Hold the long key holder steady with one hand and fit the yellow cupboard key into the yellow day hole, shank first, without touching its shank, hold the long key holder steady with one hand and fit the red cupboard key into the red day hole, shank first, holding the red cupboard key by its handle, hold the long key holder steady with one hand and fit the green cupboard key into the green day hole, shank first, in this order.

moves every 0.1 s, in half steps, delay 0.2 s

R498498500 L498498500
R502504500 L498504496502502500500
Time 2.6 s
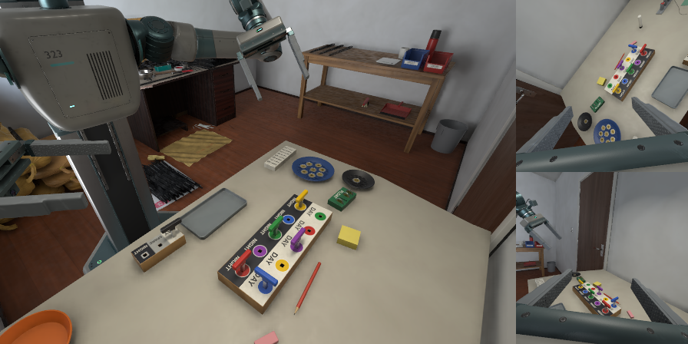C537 R430562334598507519519504402128e318626339 L513558425540573445409538485128e506550533

R510512501500500504500 L500512486506506501500
R522526500497500508500 L503528472512510503500
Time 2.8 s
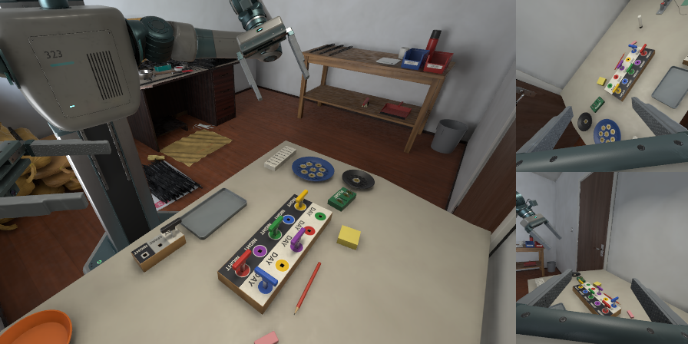C537 R430562334598507519519504402128e318626339 L513558425540573445409538485128e506550533

R536540500496502514480 L507544454517516506483
R550558500496502518500 L512558443523522507500
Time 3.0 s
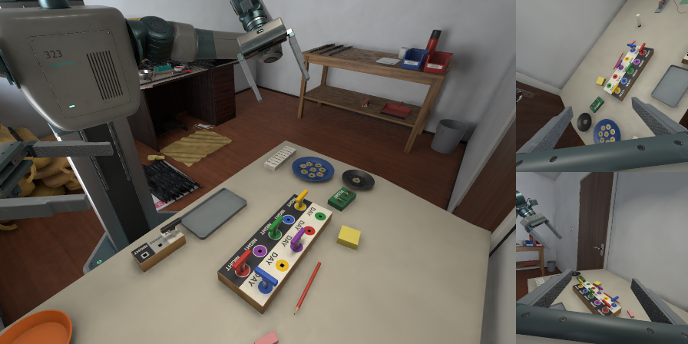C537 R431563334598508519519504402128e318626339 L513559423538575446408538487128e506551531

R562572501496502522464 L513566435527526507481
R570582502493502525500 L515570433529526507500
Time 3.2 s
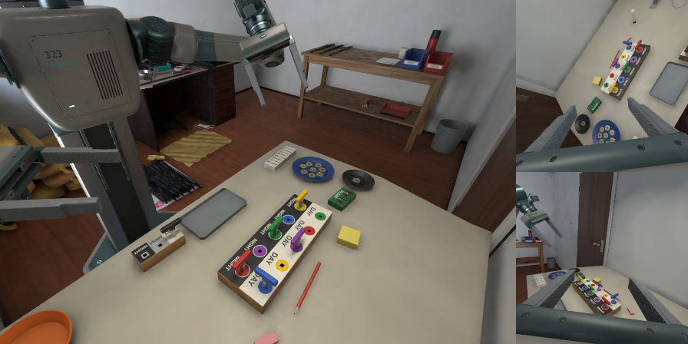C537 R434567334597513519518504402108e320626338 L514563419534578448407536494111e508554526

R572586502493502527473 L515570433531526507481
R572588500493502527500 L517570435531526507500e521518404
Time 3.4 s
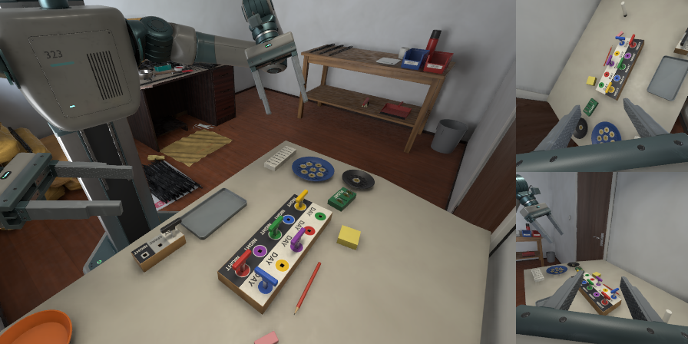C537 R440573334597519518518504402080e323626338 L516569414528583452406534504092e511558518

R570590500493502527473 L517568437529528507481e518500413
R568590500493504527500 L519566440529528507500e517486421
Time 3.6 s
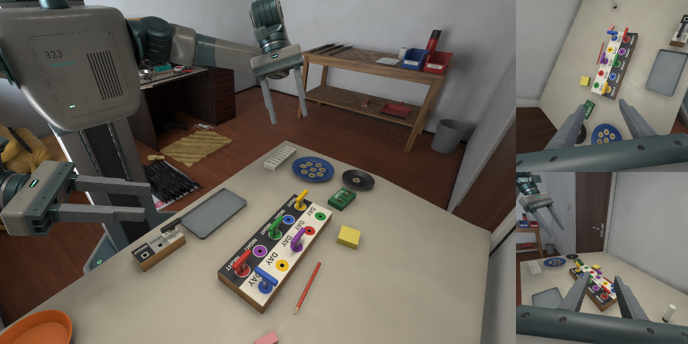C537 R447581334595527517517503401053e327626338 L517576408523588458406531515073e513561509

R566590501493504527475 L519566442529528509482e515484419
R564590501493504527500 L520566446529528507500e511488415
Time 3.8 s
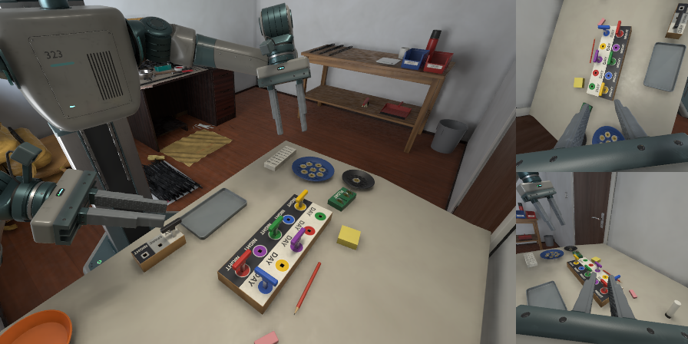C537 R453589334592535516516503401026e332625338 L519582402517592465407527525054e515562501

R561592499493502529500 L520568448529528507500e509484415
R557592498493502527500 L521570452529526507500e506486412
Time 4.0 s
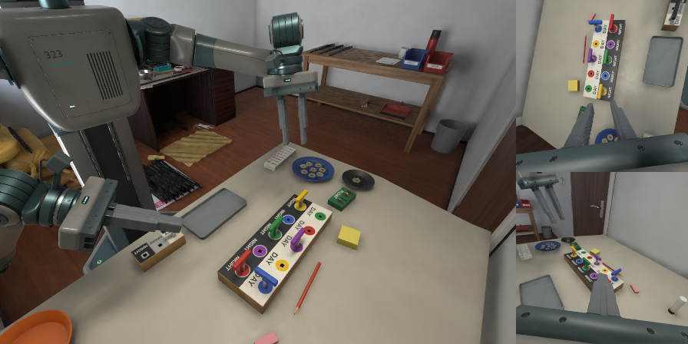C537 R459597334589542514515502401000e336625338 L521588397512595472409521535036e516560494

R553594498493502527500 L521574456529526507500
R546588501493504525500 L518576466529526507500e497498417
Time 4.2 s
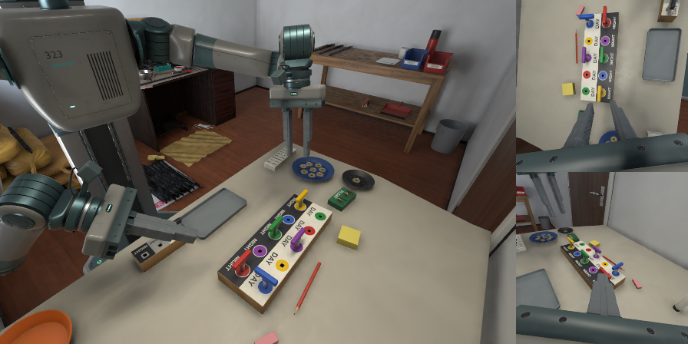C537 R465605334586550513514502401000e341625338 L523594393507598480412516544036e517559487

R538580500494504521500 L513578475527526507497e496496427
R528560501496502516500 L509570487520520504500e496500447
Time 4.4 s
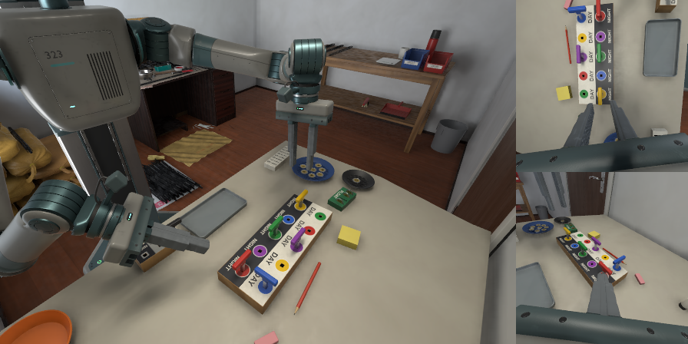C537 R470613334581557512514501401000e346624339 L525601389503599489415509552036e517558480

R520542500 L505556492512510501497
R512522501 L502536496
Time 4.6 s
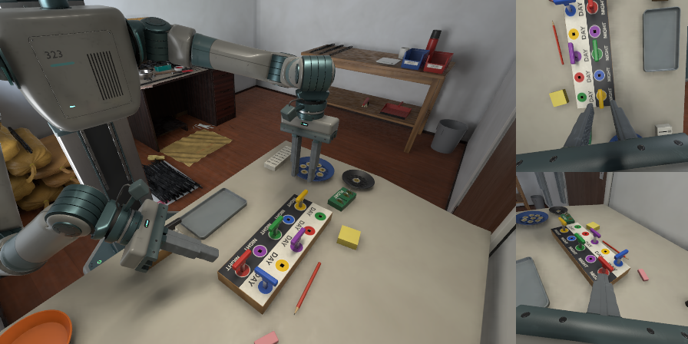C537 R473620334578562510513500401000e349624340 L526608387500600497419502559033e517558473

R506510503
hold
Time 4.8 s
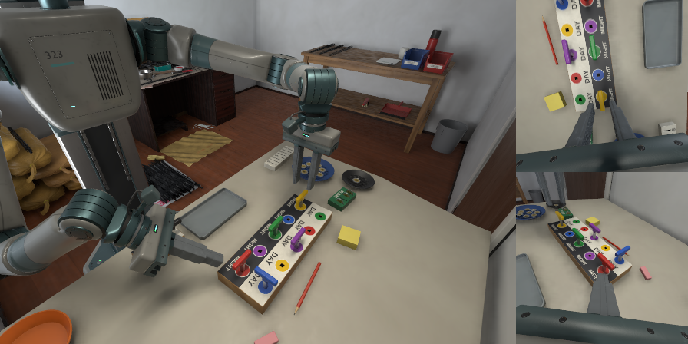C537 R475623334576564510513500401000e351623340 L527612386500600500421500561033e516558470

hold
hold
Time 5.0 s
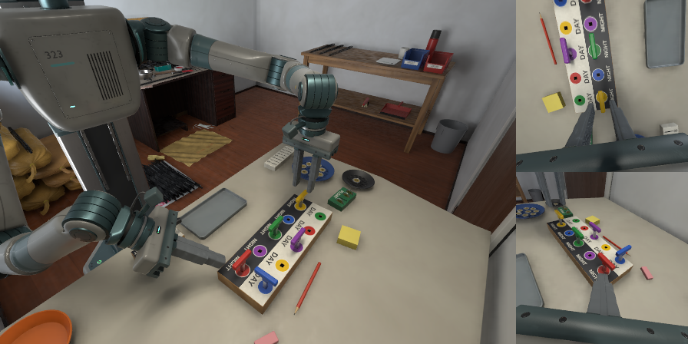C537 R476624334576564510513500401000e352624341 L527614386500600501421500561033e516559470

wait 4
R496496500 L496496500
L494494499
hold
R496496502 L496496502
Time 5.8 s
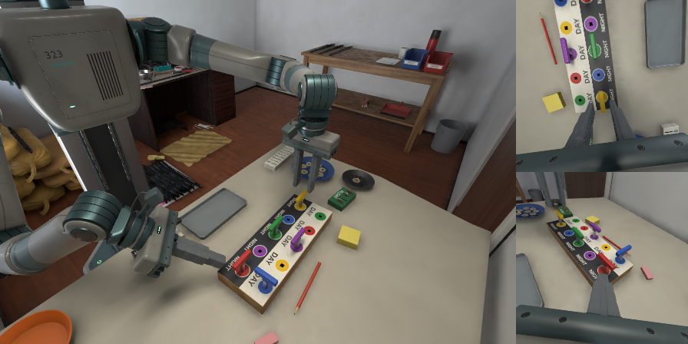C537 R476624334576564510512500401000e352624341 L527614386500600500421500561033e516559470

hold
hold
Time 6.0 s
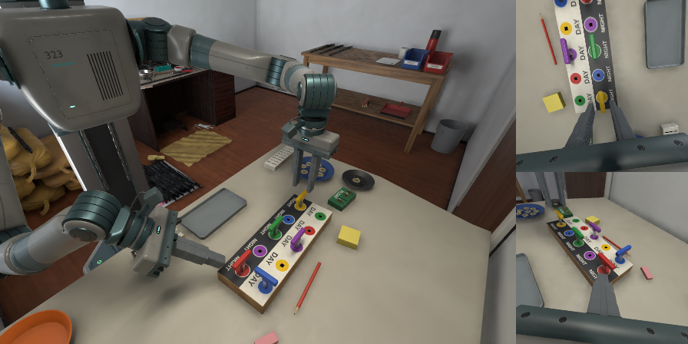C537 R475624334576564510512500401000e352624341 L527614386500600500421500561033e516559470

hold
R500502500
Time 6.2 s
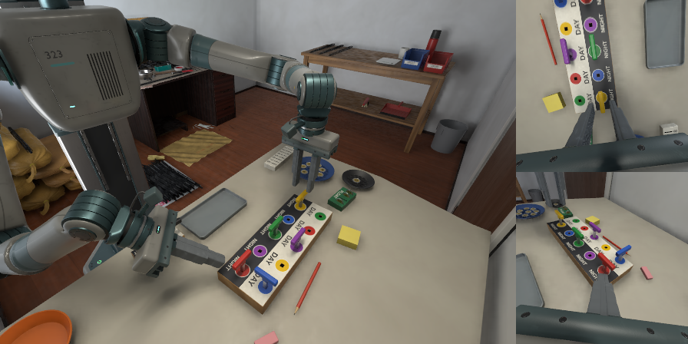C537 R475624334576564510512500401000e352624341 L526614386500600500421500561033e516559470

R504514500
R508528501
R510534501
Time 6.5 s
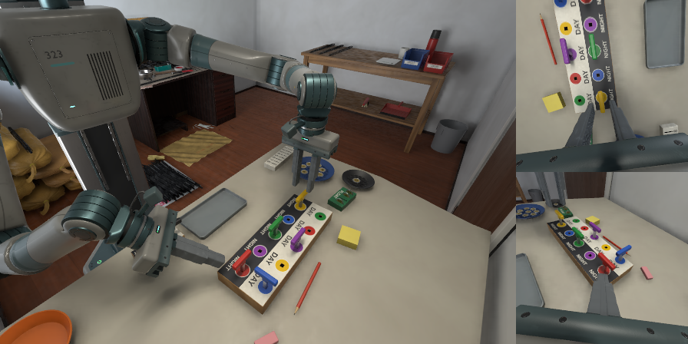C537 R475624334576564509512500401000e352624341 L526614386500600500421500561033e516559470

R508532501
R506524501
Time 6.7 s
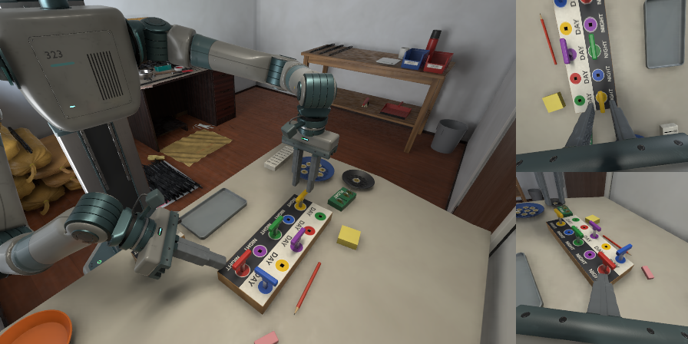C537 R476625334576564510512500401000e352624341 L526614386500600500421500561033e516559470

R502518502
R498514502
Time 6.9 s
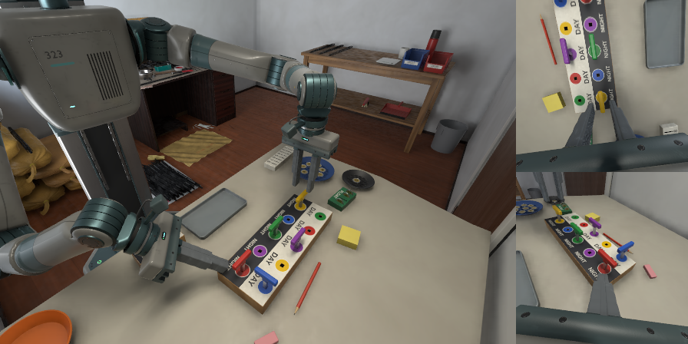C537 R477629334576564510513500401000e352625342 L527614386500600500421500561033e516559470

hold
hold
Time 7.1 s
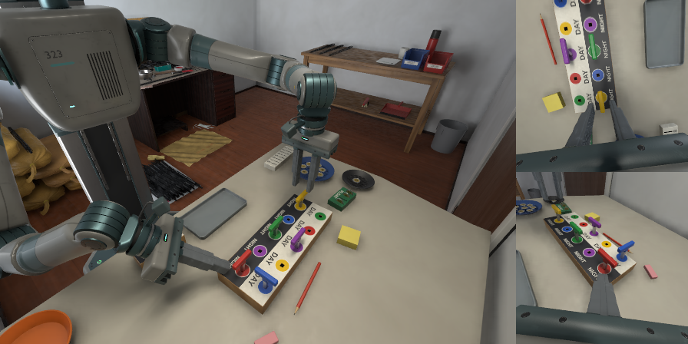C537 R478630334577564509512500401000e351625343 L526614386500600500421500561033e516559470

L500510498
R496516500 L500522498
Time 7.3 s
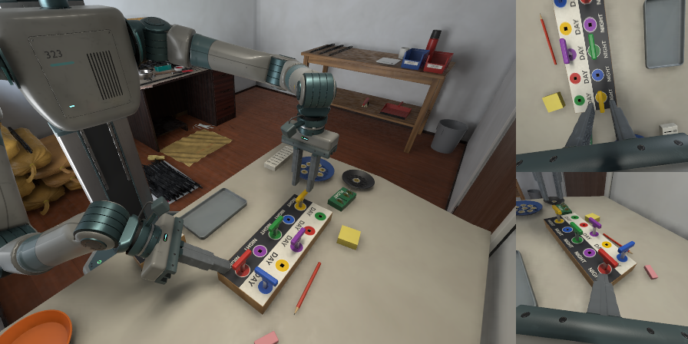C537 R478630334577563509512500401000e351625343 L526614387500600500421500561033e516559470

L500538498500502502500
R496514502 L500548498
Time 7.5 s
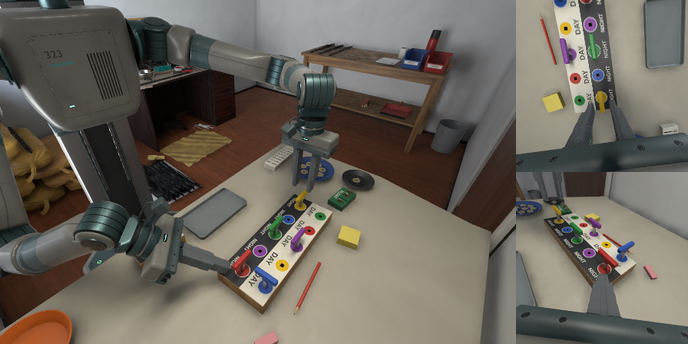C537 R478630334577563509512500401000e351625343 L526614386500600500421500561033e516559470

L500548498
L500538498
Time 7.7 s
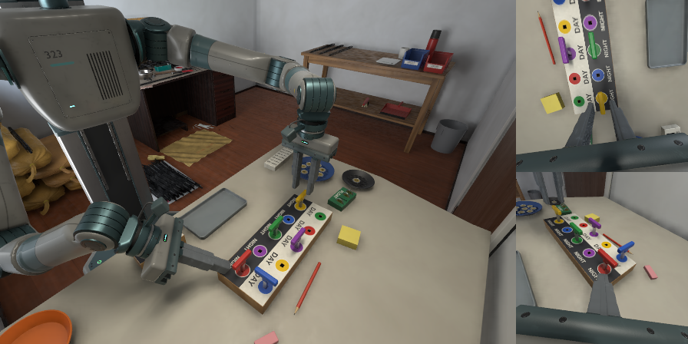C537 R478630334577563509512500401000e351625343 L527617386500600500421500562033e516560470

R496512502 L498524500
hold
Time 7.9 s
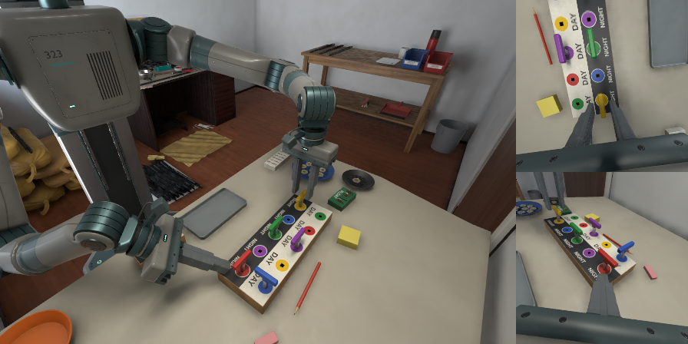C537 R478630334577563509512500401000e351625343 L527621386499600500421499562033e515562470

hold
L500498500498500498467
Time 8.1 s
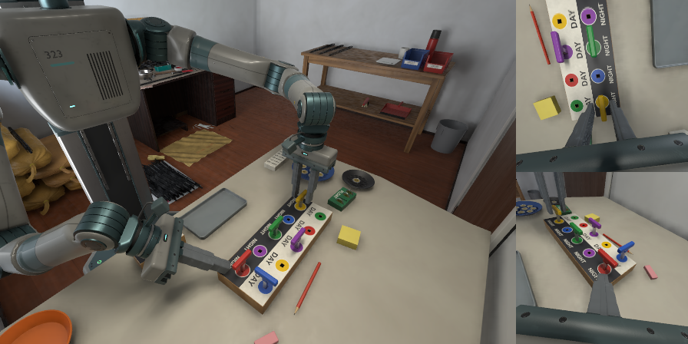C537 R478630334577563509512500401000e351625343 L527624386499600500422499562033e515564470

hold
L498498500500500500500
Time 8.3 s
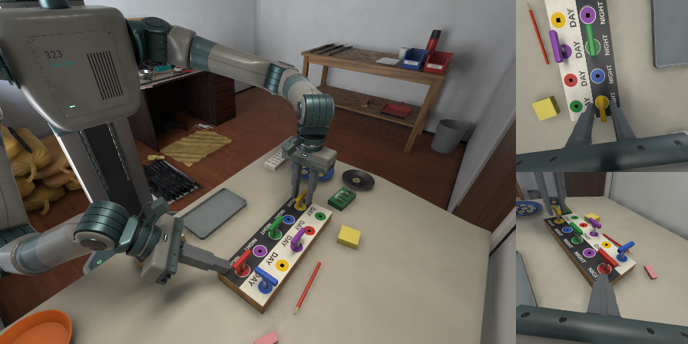C537 R478630334577563509512500401000e351625343 L527625386499600500421499562033e515564470

hold
L498496498
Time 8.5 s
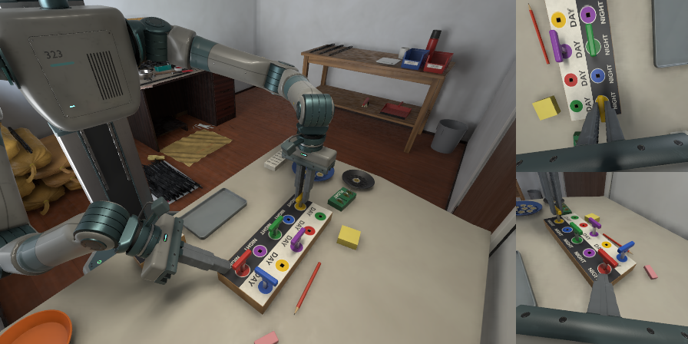C537 R478630334577563509512500401000e351625343 L527625386500600500421500562011e515564470

L498486498
L498474500
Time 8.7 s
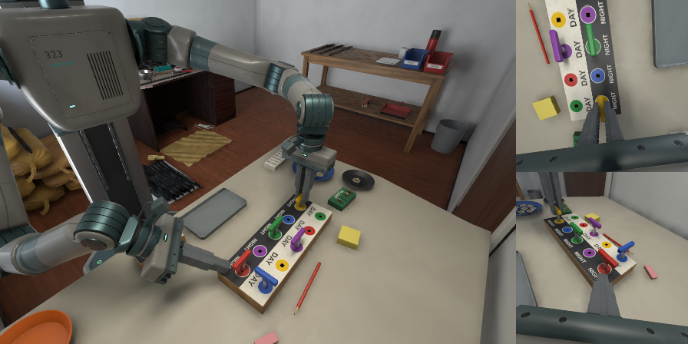C537 R478630334577563509512500401000e351625343 L527625386500600500421500562011e515564470

L498456500
L498442500
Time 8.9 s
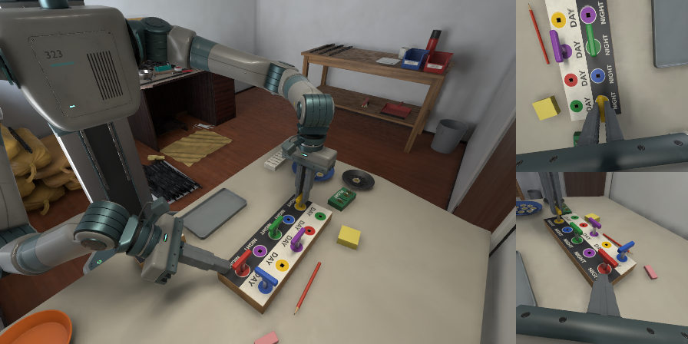C537 R478630334577563509512500401000e351625343 L527624386499600500421499562011e515564470

L496430496
L493422487
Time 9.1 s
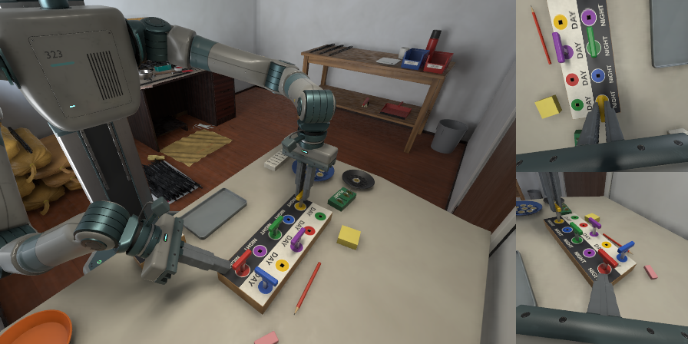C537 R478630334577563509512500401000e351625343 L527621386500600500422500562011e515562470

L486418466e504448462
L478420441e499442436
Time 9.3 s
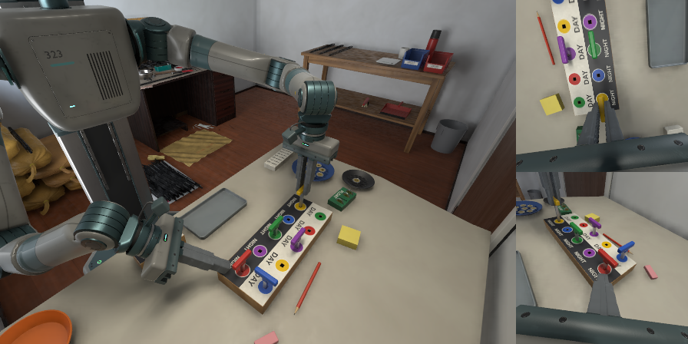C537 R478630334577563509512500401000e351625343 L527616386500600500422500562011e516560470

L469438414e490452412
L461462395e479468395
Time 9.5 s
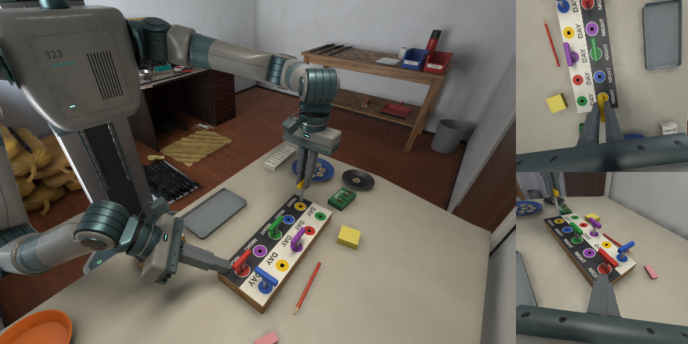C537 R478630334577563509512500401000e351625343 L526609384499600500422500562011e516556467

R496512500 L456484387
L457494383
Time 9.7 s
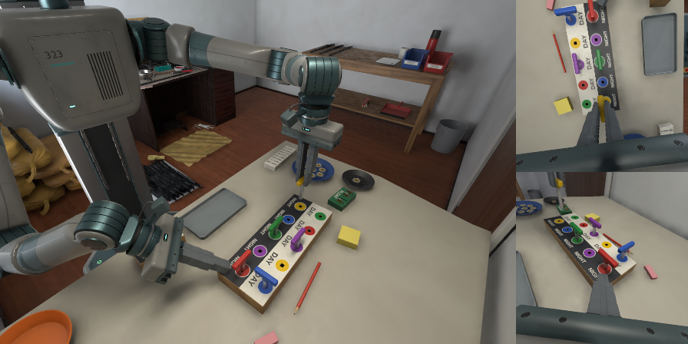C537 R478630334577563509512500401000e351625343 L524603378499600500422499562011e516551461

L457496381498500498500
L457502383
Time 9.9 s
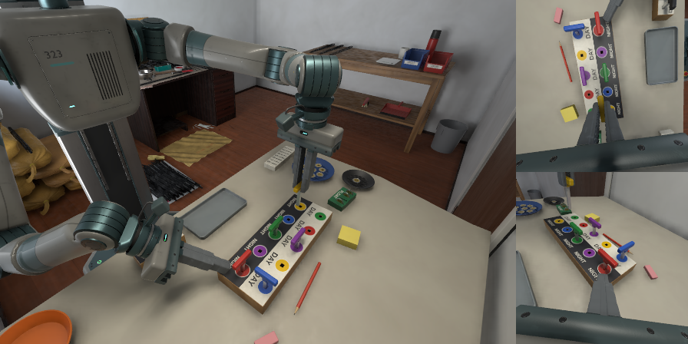C537 R478630334577563509512500401000e351625343 L520601368499600501421499562011e514549451

L458516387
L461534397
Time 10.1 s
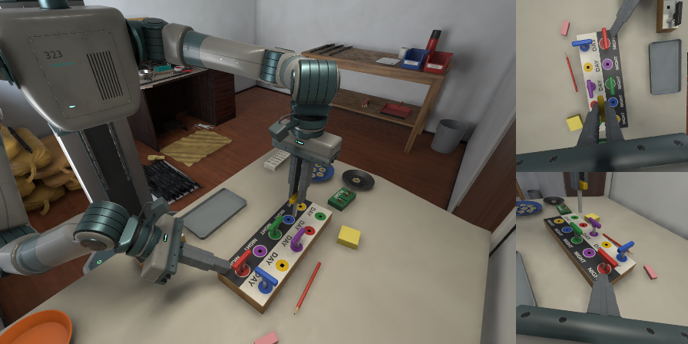C537 R478630334577563509512500401000e351625343 L517601358499600501421499562011e510548441

L470554422
L481566450
